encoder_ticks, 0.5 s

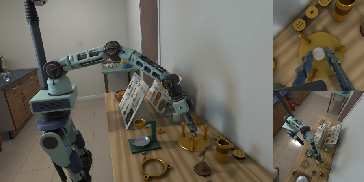R joints 14 72 -31 55 44 37 -19, 714 -366 74, 36 -21 -91, -50 -86 0, 37. Torso joints 437. Base. Camera 290 -1101 565, 17 93 -31, 98 -20 -6
2209,2869,1691,2671,2548,2469,1828,37,437,0,0,2048

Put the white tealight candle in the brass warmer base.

2209,2883,1691,2662,2548,2464,1838,31,437,0,0,2048
